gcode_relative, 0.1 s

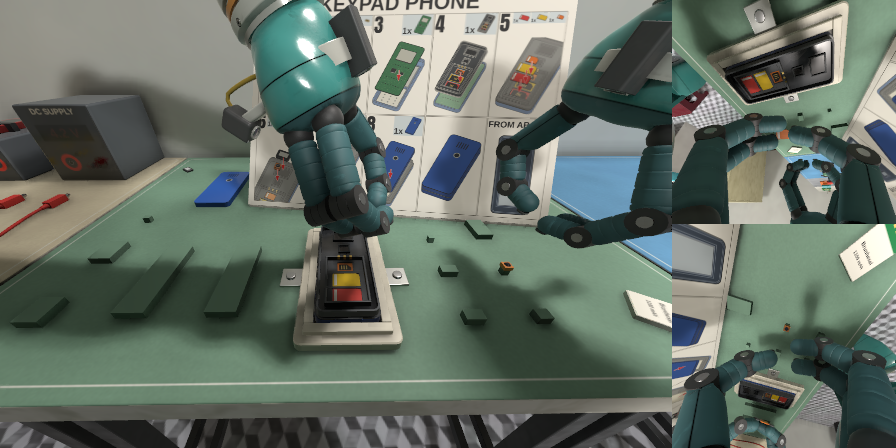R 417 -95 68, 0 19 -98, -80 -59 -12, 12, tips 0 -15 129, 12 14 130, -12 14 131. L 367 41 77, 0 -47 -88, 100 -6 3, 5, tips 0 13 129, 12 -6 129, -12 -13 131. Base. Head 17 34. Camera 192 26 188, 79 24 -56, 29 -96 0

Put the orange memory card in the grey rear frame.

T1 G91 G1 X1.4 Y-0.3 Z-1.6 A-2.4 B-0.1 C-1.5 S12.8
T2 G91 G1 X-0.2 Y3.1 Z-2.7 A3.1 B-3.0 C-8.0 S0.0
